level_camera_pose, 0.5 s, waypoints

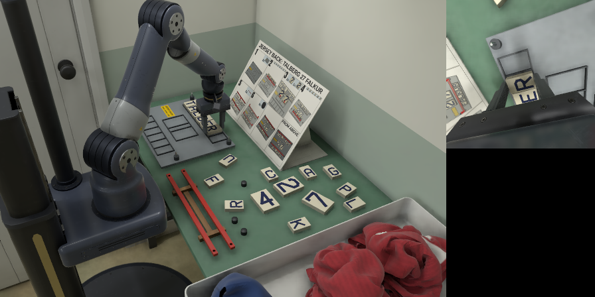R -35 886 1272, 0 100 0, -90 0 -44, 55. Base. Camera 925, 0 61 79, 100 0 0
R491721568500600500410500456055 B500500500

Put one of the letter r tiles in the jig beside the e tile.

R491723568500600500410500456045
